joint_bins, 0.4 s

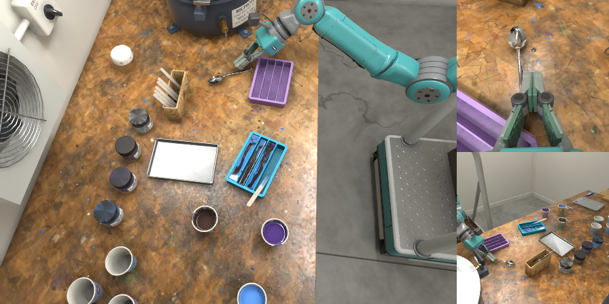R joints 14 35 82 30 -74 145, 1110 -80 22, 72 33 -61, 41 -91 0, 0. Camera 1030 523 719, 10 -41 -91, -99 -13 -5

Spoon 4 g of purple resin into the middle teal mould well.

133 140 122 145 110 109 80
